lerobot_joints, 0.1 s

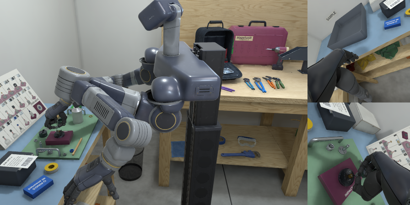R joints 47 67 -80 97 47 -68 21, 559 -162 72, 8 -11 -99, 91 42 3, 2, tips 17 34 106, 18 58 108, 6 44 67, -10 42 60, -22 41 54. L joints -1 110 84 125 -79 -104 -122, 296 407 183, 0 0 -100, -100 0 0, 96, tips 15 12 123, 21 -106 124, 4 -106 125, -13 -107 122, -28 -104 102. Torso joints 560. Base. Camera 180 924 699, -8 -90 -42, -100 9 1
{"right_j1.pos": 46.7, "right_j2.pos": 66.6, "right_j3.pos": -80.1, "right_j4.pos": 97.3, "right_j5.pos": 46.6, "right_j6.pos": -68.4, "right_j7.pos": 20.7, "right_grip.pos": 3, "right_thumb_x.pos": 17.3, "right_thumb_y.pos": 33.7, "right_thumb_z.pos": 106.2, "right_index_x.pos": 18.3, "right_index_y.pos": 58.3, "right_index_z.pos": 107.8, "right_middle_x.pos": 6.3, "right_middle_y.pos": 43.8, "right_middle_z.pos": 66.8, "right_ring_x.pos": -10.0, "right_ring_y.pos": 41.6, "right_ring_z.pos": 60.0, "right_little_x.pos": -21.8, "right_little_y.pos": 40.9, "right_little_z.pos": 54.3, "left_j1.pos": -0.8, "left_j2.pos": 110.0, "left_j3.pos": 83.7, "left_j4.pos": 125.0, "left_j5.pos": -79.0, "left_j6.pos": -104.2, "left_j7.pos": -122.1, "left_grip.pos": 100, "left_thumb_x.pos": 15.1, "left_thumb_y.pos": 12.0, "left_thumb_z.pos": 123.1, "left_index_x.pos": 21.1, "left_index_y.pos": -105.7, "left_index_z.pos": 124.2, "left_middle_x.pos": 4.0, "left_middle_y.pos": -106.2, "left_middle_z.pos": 125.3, "left_ring_x.pos": -12.5, "left_ring_y.pos": -106.9, "left_ring_z.pos": 121.5, "left_little_x.pos": -28.1, "left_little_y.pos": -104.4, "left_little_z.pos": 102.2, "t1.pos": 559.9, "forward.pos": 0.0, "left.pos": 0.0, "turn_left.pos": 0.0}

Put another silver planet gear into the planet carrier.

{"right_j1.pos": 46.3, "right_j2.pos": 66.5, "right_j3.pos": -80.3, "right_j4.pos": 97.1, "right_j5.pos": 46.2, "right_j6.pos": -68.5, "right_j7.pos": 20.8, "right_grip.pos": 0, "right_thumb_x.pos": 17.2, "right_thumb_y.pos": 34.9, "right_thumb_z.pos": 105.5, "right_index_x.pos": 18.8, "right_index_y.pos": 55.5, "right_index_z.pos": 106.6, "right_middle_x.pos": 6.3, "right_middle_y.pos": 44.6, "right_middle_z.pos": 66.4, "right_ring_x.pos": -10.0, "right_ring_y.pos": 41.8, "right_ring_z.pos": 60.0, "right_little_x.pos": -20.8, "right_little_y.pos": 40.2, "right_little_z.pos": 53.9, "left_j1.pos": -0.8, "left_j2.pos": 110.0, "left_j3.pos": 83.7, "left_j4.pos": 125.0, "left_j5.pos": -79.0, "left_j6.pos": -104.2, "left_j7.pos": -122.1, "left_grip.pos": 100, "left_thumb_x.pos": 15.1, "left_thumb_y.pos": 12.0, "left_thumb_z.pos": 123.1, "left_index_x.pos": 21.1, "left_index_y.pos": -105.7, "left_index_z.pos": 124.2, "left_middle_x.pos": 4.0, "left_middle_y.pos": -106.2, "left_middle_z.pos": 125.3, "left_ring_x.pos": -12.5, "left_ring_y.pos": -106.9, "left_ring_z.pos": 121.5, "left_little_x.pos": -28.1, "left_little_y.pos": -104.4, "left_little_z.pos": 102.2, "t1.pos": 559.9, "forward.pos": 0.0, "left.pos": 0.0, "turn_left.pos": 0.0}
